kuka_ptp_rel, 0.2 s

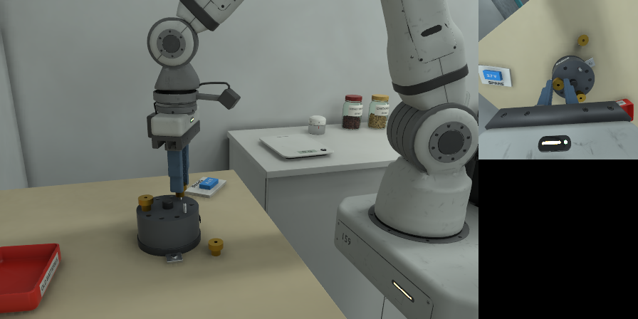R joints 14 14 122 0 44 -169, 464 -103 92, 0 0 -100, 43 90 0, 21. Torso joints 484. Base. Camera 552 519 343, -28 -90 -32, -96 29 1

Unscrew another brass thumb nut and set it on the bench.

PTP_REL {A1 -0.01, A2 -0.50, A3 -0.15, A4 -0.01, A5 0.65, A6 2.94}
GRIP(11.5)
